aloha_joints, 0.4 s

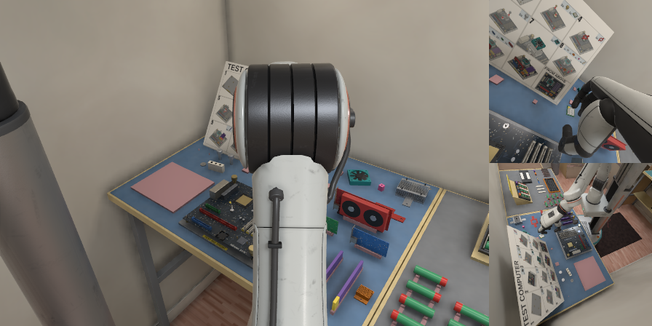R joints -49 21 100 -53 43 56, 541 443 75, 1 -3 -100, 98 17 0, 28, tips 23 32 156, 23 101 156, 8 62 105, -14 57 94, -30 56 84. Torso joints 406. Base. Camera -50 -97 667, 49 67 -56, 79 -61 -4
[-0.858, 0.364, 1.741, -0.918, 0.754, 0.980, 0.21, 0.023, 0.032, 0.156, 0.023, 0.101, 0.156, 0.008, 0.062, 0.105, -0.014, 0.057, 0.094, -0.030, 0.056, 0.084, 0.406, 0.000, 0.000, 0.000]

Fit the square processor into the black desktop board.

[-0.834, 0.540, 1.529, -1.061, 1.116, 1.179, 0.21, 0.023, 0.032, 0.154, 0.023, 0.101, 0.156, 0.008, 0.062, 0.105, -0.014, 0.057, 0.094, -0.030, 0.056, 0.084, 0.406, 0.000, 0.000, 0.000]
